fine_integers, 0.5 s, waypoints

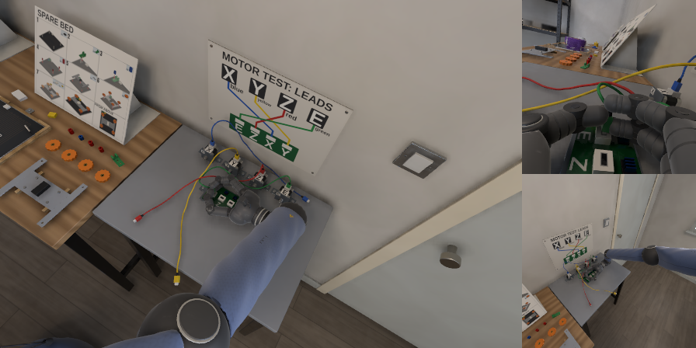R 878 -285 41, 13 98 -13, 98 -11 15, 0, tips 0 -12 158, 15 4 159, -15 10 160. Base. Camera 493 -522 838, 54 12 -83, 43 -89 15
87847,-28495,4135,-13349,-13626,-13383,0,0,-1225,15804,1517,370,15935,-1517,952,16027,0,0,0

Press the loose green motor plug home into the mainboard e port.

87646,-28819,3709,-13314,-13626,-13375,0,0,-480,15365,1517,-302,15593,-1517,65,15673,5,-1,-2
